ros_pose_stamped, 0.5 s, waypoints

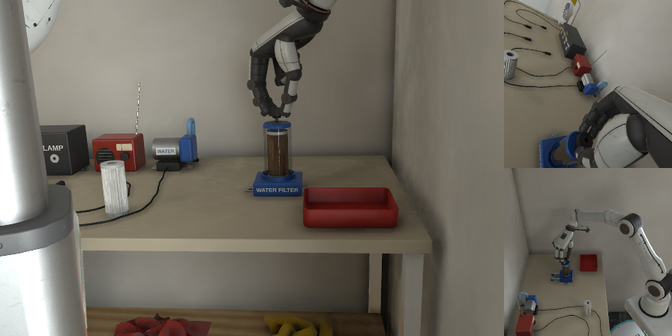R 399 -514 979, 0 0 -100, 91 42 0, 24, tips 21 45 176, 33 89 177, 9 90 178, -14 60 80, -31 60 72. Camera -600 -132 1131, 92 -30 -25, -32 -95 -4
pose: {position: {x: 0.3993, y: -0.5145, z: 0.9792}, orientation: {x: 0.539, y: 0.842, z: 0.000, w: 0.002}}
gripper: {position: 0.0238}
thumb: {thumb_x: 0.0211, thumb_y: 0.0447, thumb_z: 0.1760}
index: {index_x: 0.0335, index_y: 0.0895, index_z: 0.1773}
middle: {middle_x: 0.0088, middle_y: 0.0902, middle_z: 0.1776}
ring: {ring_x: -0.0141, ring_y: 0.0602, ring_z: 0.0796}
little: {little_x: -0.0311, little_y: 0.0598, little_z: 0.0719}

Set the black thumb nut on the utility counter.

pose: {position: {x: 0.4052, y: -0.4845, z: 1.0044}, orientation: {x: 0.539, y: 0.842, z: 0.000, w: 0.003}}
gripper: {position: 0.0089}
thumb: {thumb_x: 0.0220, thumb_y: 0.0532, thumb_z: 0.1739}
index: {index_x: 0.0327, index_y: 0.0867, index_z: 0.1764}
middle: {middle_x: 0.0089, middle_y: 0.0854, middle_z: 0.1758}
ring: {ring_x: -0.0151, ring_y: 0.0616, ring_z: 0.0789}
little: {little_x: -0.0303, little_y: 0.0594, little_z: 0.0722}
